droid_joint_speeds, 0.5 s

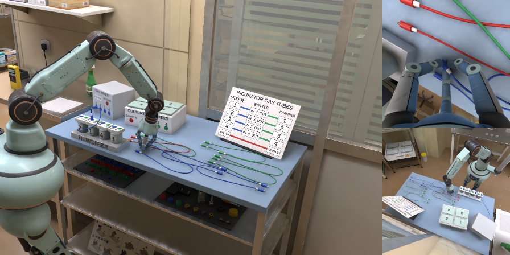R joints 22 44 97 20 46 42, 472 -134 21, -5 25 -97, 19 -95 -26, 12, tips 0 -17 146, 10 5 146, -12 6 146. Torso joints 313. Base. Camera -603 -1427 897, 67 62 -42, 69 -72 5

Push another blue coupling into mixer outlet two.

[0.00, -0.08, 0.00, -0.03, 0.07, 0.03, 1.00, 0.000, 0.009, -0.003, -0.011, -0.005, -0.006, 0.011, -0.007, -0.007, 0.000, 0.000, 0.000, 0.000]
